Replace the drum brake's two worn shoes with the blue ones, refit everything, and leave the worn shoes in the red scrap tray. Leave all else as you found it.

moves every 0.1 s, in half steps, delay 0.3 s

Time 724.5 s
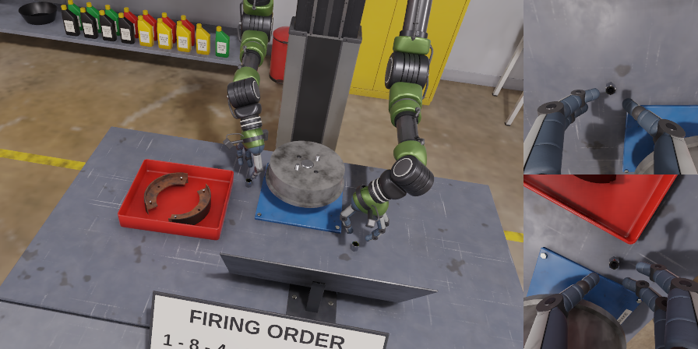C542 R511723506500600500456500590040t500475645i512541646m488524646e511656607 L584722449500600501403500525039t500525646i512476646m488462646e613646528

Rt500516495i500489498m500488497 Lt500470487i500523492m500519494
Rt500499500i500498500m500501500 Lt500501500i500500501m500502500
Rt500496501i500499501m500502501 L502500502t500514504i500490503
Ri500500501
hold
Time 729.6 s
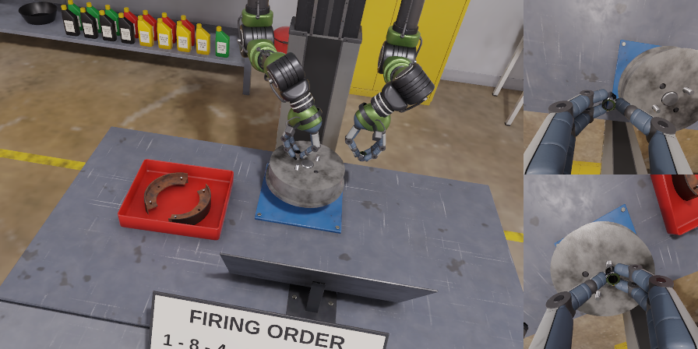C542 R543694493499600501413499549009t500487644i512514647m488512646e510657584 L585688492500600500401500511009t500514644i512487646m488488647e618657568

hold
hold
hold
hold
Rt500510496i500488495
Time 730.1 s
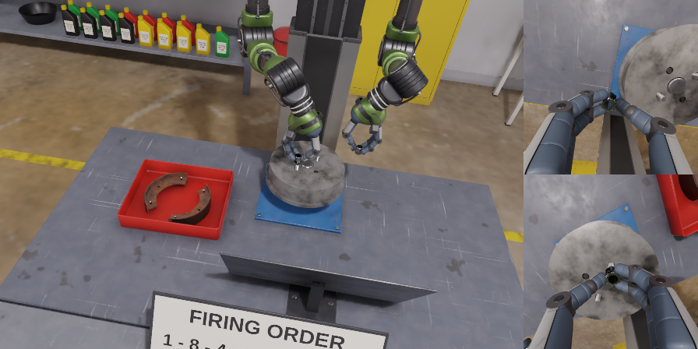C542 R543696492500600501413500549009t500487644i512514647m488512646e511657584 L585690499500600500400500508009t500514644i512487646m488488647e620657579

hold
hold
L500500502
hold
hold
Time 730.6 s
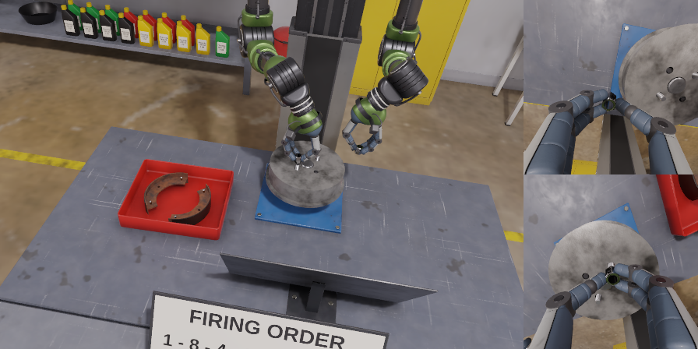C542 R543696493500600500413500549009t500487644i512514646m488512646e511657584 L585690499500600500400500508009t500514644i512487646m488488647e620657579

hold
R502506502
R504512499
R504518499
R504518499
R502518500
R500518502
Lt500490496m500511495
